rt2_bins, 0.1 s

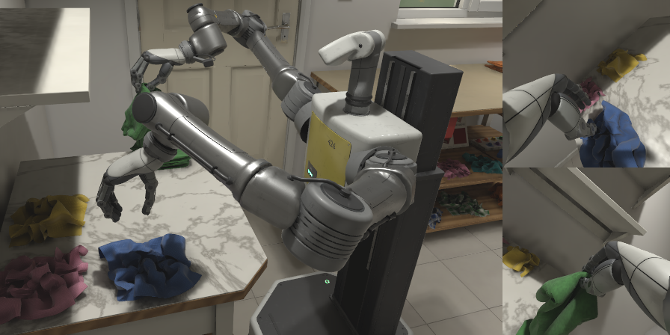R 554 -301 1040, 50 0 -86, 86 0 50, 0, tips 18 48 132, 25 63 136, 6 62 134, -11 58 131. L 632 137 944, 0 0 -100, -98 18 0, 39, tips 14 -23 134, 25 -78 135, 7 -78 135, -12 -79 132. Base. Camera 657 901 1457, -30 -82 -49, -95 31 5

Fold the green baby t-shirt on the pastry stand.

0 131 137 128 127 129 128 255 128 128 128 128 128 128 128 128 128 128 128 128 128 128 128 128 128 128 160 128 128 128 128 128 128 128 128 128 128 128 128 128 128 128
